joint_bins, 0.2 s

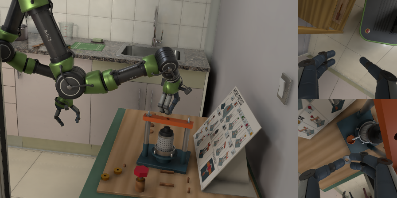R joints 11 16 98 31 -87 134, 591 -263 998, -1 0 -100, -75 -66 0, 9, tips 0 -14 129, 12 12 131, -12 12 131. L joints 3 -29 100 0 -97 0, 232 228 741, 25 1 -97, -97 -5 -25, 59, tips 0 39 145, 12 -37 146, -12 -37 146. Torso joints 728. Base. Camera 155 -1387 1500, 28 89 -35, 96 -26 9

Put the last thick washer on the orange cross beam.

143 141 120 134 116 119 0 128 128 128 128 128 128 128 128 128 128 128 128 128 128 128 120 128 128 128 128 128 128 128 128 128 128 128 128 128
